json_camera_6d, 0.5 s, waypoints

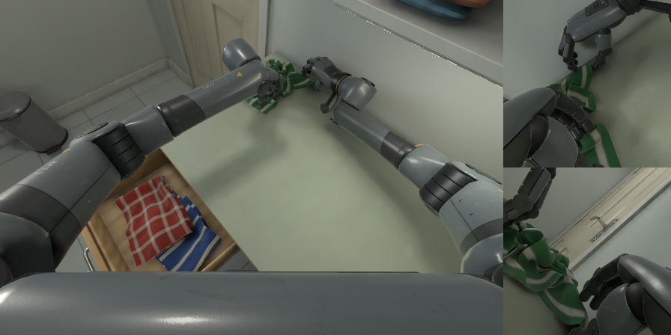R 205 -309 799, -14 -11 98, -46 -87 -16, 33, tips 17 22 124, 26 72 125, 6 72 125, -15 72 121. L 51 -223 745, 0 50 87, -62 68 -40, 41, tips 17 -18 123, 26 -76 125, 6 -76 124, -15 -76 121. Base. Head 0 60. Camera 1370, 0 -50 -87
{"right": {"position": [0.205, -0.309, 0.799], "rotation": [-0.877, 0.474, -0.074, -0.458, -0.874, -0.165], "gripper": 0.033, "thumb": [0.017, 0.022, 0.124], "index": [0.026, 0.072, 0.125], "middle": [0.006, 0.072, 0.125], "ring": [-0.015, 0.072, 0.121]}, "left": {"position": [0.051, -0.223, 0.745], "rotation": [0.788, 0.534, -0.307, -0.616, 0.682, -0.395], "gripper": 0.041, "thumb": [0.017, -0.018, 0.123], "index": [0.026, -0.076, 0.125], "middle": [0.006, -0.076, 0.124], "ring": [-0.015, -0.076, 0.121]}, "base": [0.000, 0.000, 0.000], "head": [0.002, 1.051]}

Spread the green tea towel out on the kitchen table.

{"right": {"position": [0.191, -0.325, 0.810], "rotation": [-0.878, 0.474, -0.074, -0.458, -0.874, -0.164], "gripper": 0.034, "thumb": [0.017, 0.022, 0.124], "index": [0.026, 0.072, 0.125], "middle": [0.006, 0.072, 0.125], "ring": [-0.015, 0.072, 0.121]}, "left": {"position": [0.051, -0.214, 0.762], "rotation": [0.788, 0.533, -0.307, -0.616, 0.682, -0.396], "gripper": 0.042, "thumb": [0.017, -0.018, 0.123], "index": [0.026, -0.076, 0.125], "middle": [0.006, -0.076, 0.124], "ring": [-0.015, -0.076, 0.121]}, "base": [0.000, 0.000, 0.000], "head": [0.001, 1.051]}
